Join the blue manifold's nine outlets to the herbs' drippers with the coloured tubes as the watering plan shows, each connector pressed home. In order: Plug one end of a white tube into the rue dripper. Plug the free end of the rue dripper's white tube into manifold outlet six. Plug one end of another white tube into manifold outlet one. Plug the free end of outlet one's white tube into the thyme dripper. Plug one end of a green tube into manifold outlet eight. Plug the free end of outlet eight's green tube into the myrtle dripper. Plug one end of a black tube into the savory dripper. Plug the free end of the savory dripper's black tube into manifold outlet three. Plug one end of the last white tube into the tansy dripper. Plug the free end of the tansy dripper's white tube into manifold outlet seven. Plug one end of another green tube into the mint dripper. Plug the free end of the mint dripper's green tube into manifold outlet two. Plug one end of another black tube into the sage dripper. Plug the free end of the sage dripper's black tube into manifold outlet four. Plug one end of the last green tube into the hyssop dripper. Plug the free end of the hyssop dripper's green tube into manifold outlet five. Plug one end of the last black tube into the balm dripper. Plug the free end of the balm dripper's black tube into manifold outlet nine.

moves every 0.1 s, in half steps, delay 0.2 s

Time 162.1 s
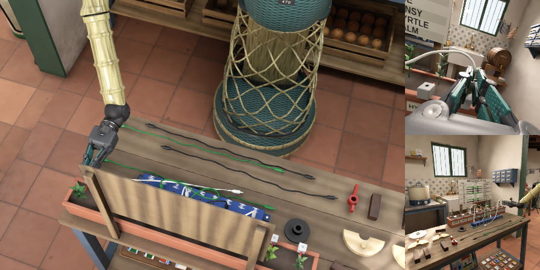C559 R404841425466503406406500534011e414750560

R501510503
R501516503
R501520503
R501522503
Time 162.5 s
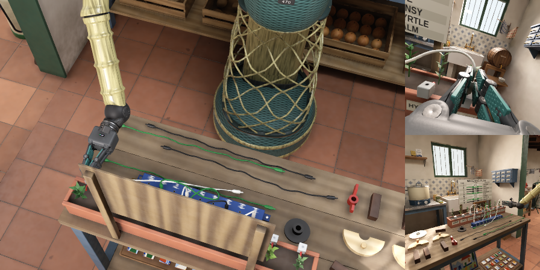C559 R404842425466503406406500534011e414751560

hold
hold
R499504502
R499500502
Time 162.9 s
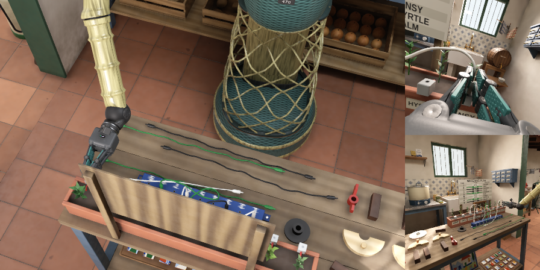C559 R404843425466502406406500534011e414752559

R501498503
hold
hold
hold
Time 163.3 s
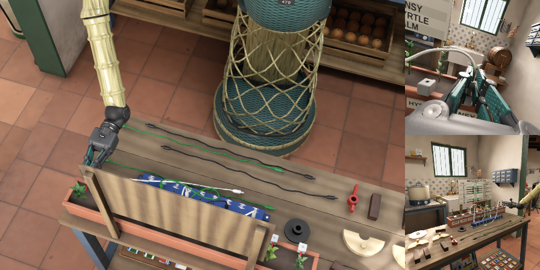C559 R404843424466504406406500534010e414752560

hold
R501498503500500500533
hold
hold
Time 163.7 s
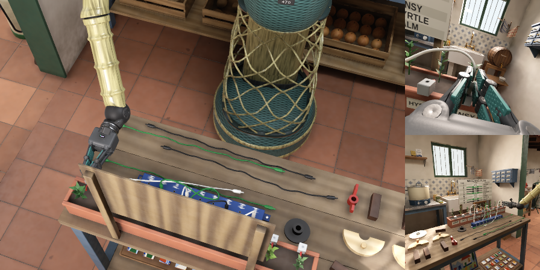C559 R404843425466504406406500534015e414752560

hold
R504498506e503492499
R513498528
R522496555501502498500
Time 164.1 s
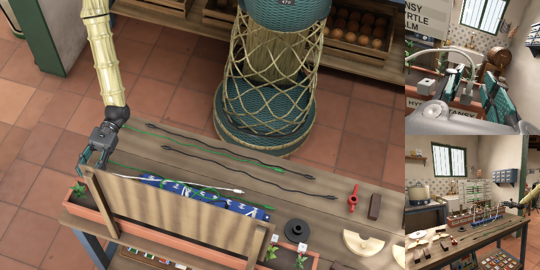C559 R404843425466504406406500534044e414751560

R529494579502504494500
R533494591505508491500e475480568
R536496599508514484500e478474571
R539496602513518477500e481472576
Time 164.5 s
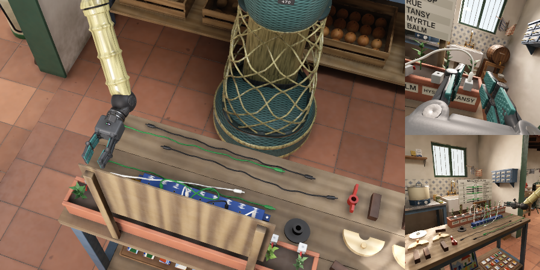C559 R409843441463507407407503537044e409747572

R539494604514520473500e482474579
R539492602514520473500e485476575
R547490592514520473500e492474563
R561490571515522471500e504468531
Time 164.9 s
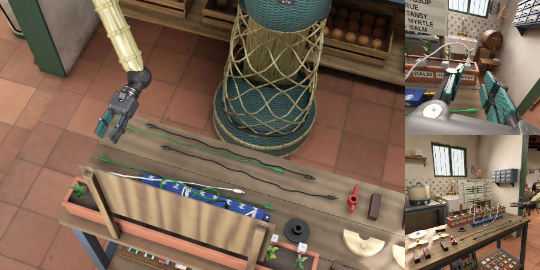C559 R418841464454524415415516551044e405742589

R581490528515522471500e525454467
R597494486516522474500
R604496461517522472500
R604498455517522472500e561454392
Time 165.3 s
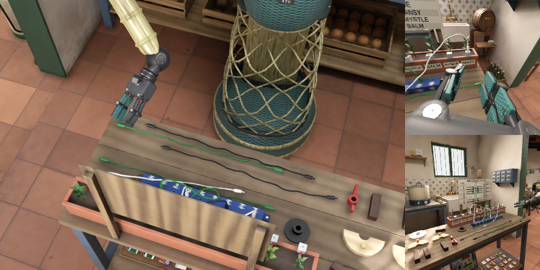C559 R434840472448543426429526565044e410733584

R603496457517520472500e565456398
R603496457515520471500e563464408
R602494454515520471500e563472416
R601496456517520472500
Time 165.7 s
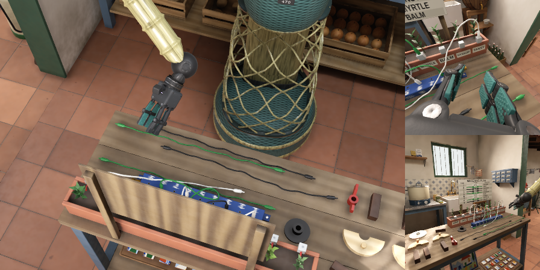C559 R457839462448562441447531579044e423724562

R601496456515520471500
R601496456515520471500
R601494456515520469500
R601494456515520471500
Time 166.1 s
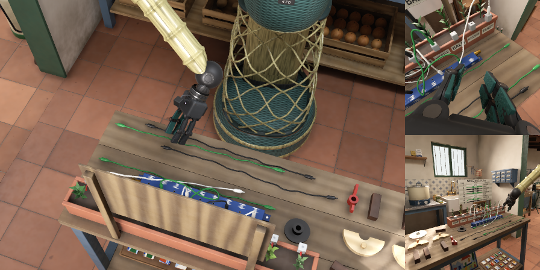C559 R479838452455578457467530590044e437721546

R601496456515520471500
R599496455515520471500
R599496455515520471500
R598496455515520471500
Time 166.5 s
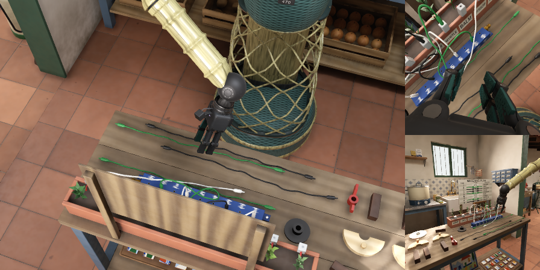C559 R499838444466590472486525596044e445723535

R594502452513520471500
R580516444512520473500
R545542436514520473500
R511564434512520473500
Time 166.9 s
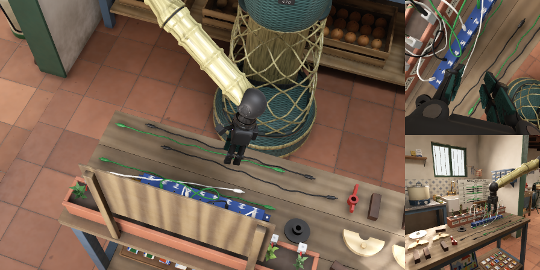C559 R523838432485598488508513599044e458732520

R488574445511516476500
R483568460507512481500
R487552476502508490500
R491534488499504496500
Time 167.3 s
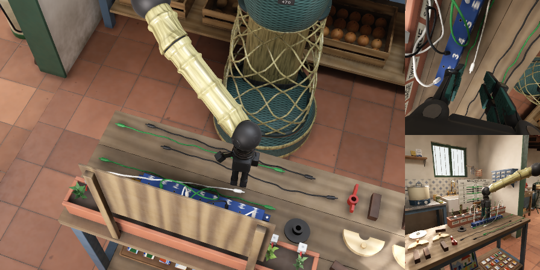C559 R524853420502600499522501597044e460749512

R493520495e494520498
R494512498e494514500
R498506499500500500500
hold
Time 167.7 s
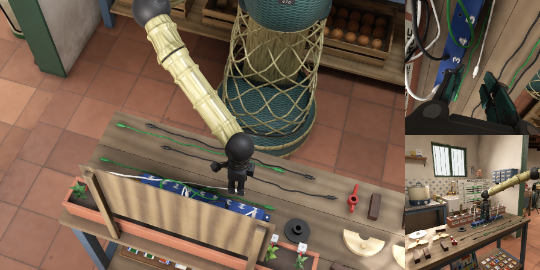C559 R523858418504600499524500597044e459754511

hold
hold
hold
hold
R499500502
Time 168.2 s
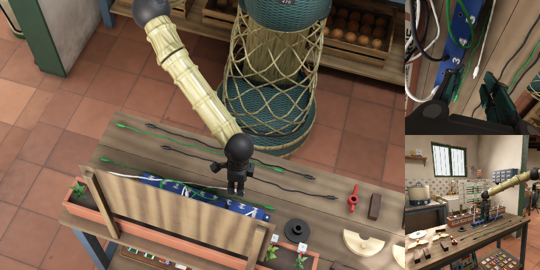C559 R523859418504600499524500597044e459754511

R497500501
hold
hold
hold
R497518508500500500476
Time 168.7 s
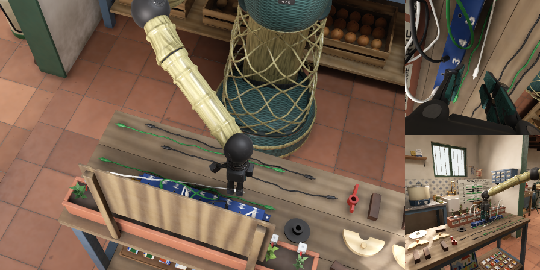C559 R523859418504600499524500597044e459754511

R493536514
R489548517500498500500
R488546515
R492540510
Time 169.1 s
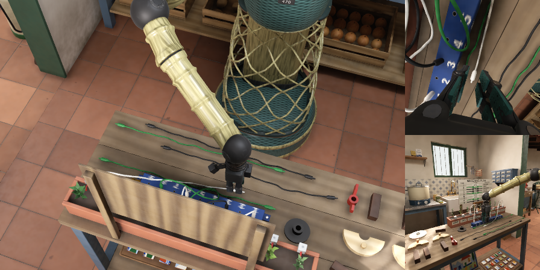C559 R521866421504600499524500597020e457757512

R497532508
R501520509
R503506510
hold
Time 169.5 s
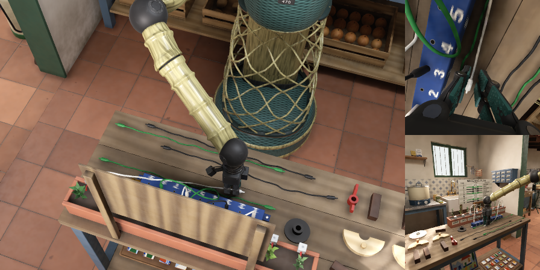C559 R520873423504600499523500597020e456760511

R501500498
R499508496
R501512498
R502508501
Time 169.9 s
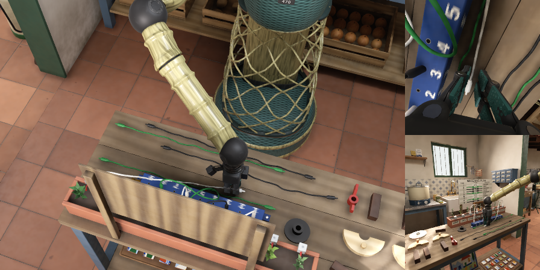C559 R520874423504600499523500597020e456760511

hold
hold
R502502501500498500480
hold
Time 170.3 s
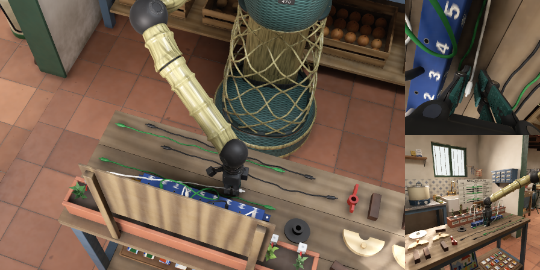C559 R520874423503600499523500597020e457761511

hold
R500502500
R500488500
R500464500
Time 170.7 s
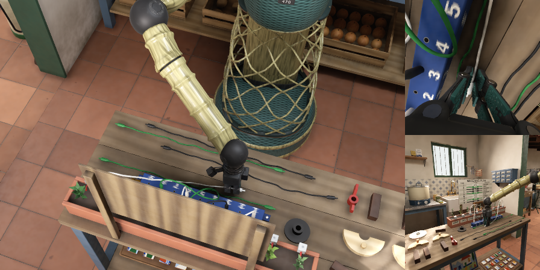C559 R520874423504600499522500597011e457761511

R495438507499496504500
R491422518498490512500
R487426529497482520500
R482442536496476524500
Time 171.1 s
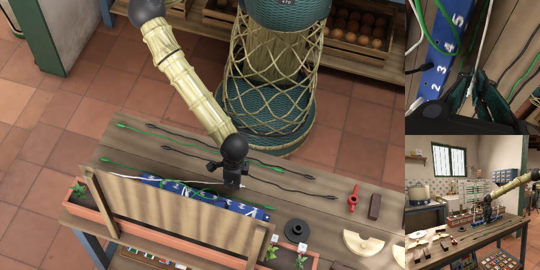C559 R519863425500600498519502598011e455752514

R477460540495474526500
R474470542495474526500
R471478538495472526500
R470482536493472525500e495464519
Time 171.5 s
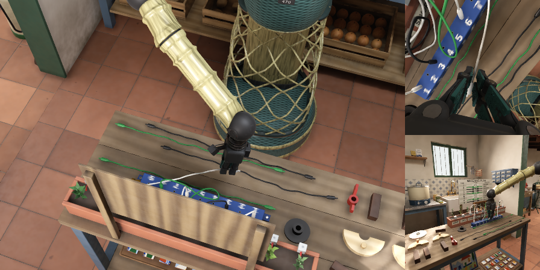C559 R514853433483598491499509600011e455739519

R467488533491474524500
R466490530491474524500
R467492526491474524500
R466494524489474524500
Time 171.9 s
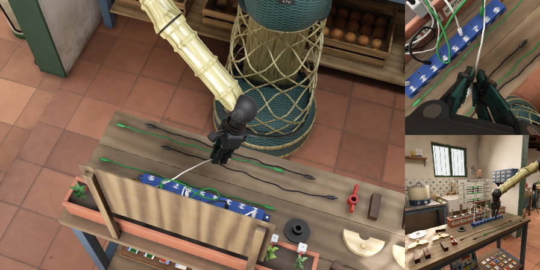C559 R507849441468593480476513596011e453731524

R466494522487474523500
R466494522485474522500
R466492522485474524500
R468494522483476524500
